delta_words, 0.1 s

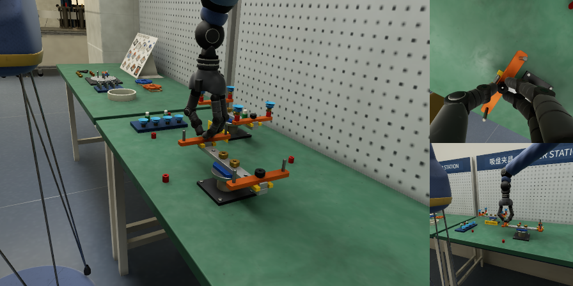R -8 318 869, 1 100 0, 85 -1 -52, 10, tips 0 -18 176, 15 16 178, -15 13 177. Base. Camera 446, 2 38 92, 100 -6 0

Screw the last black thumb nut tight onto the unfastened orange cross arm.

R right 1 up 1 away 1 cw 23 close 10t500517493i500485494m500488495 B500500500
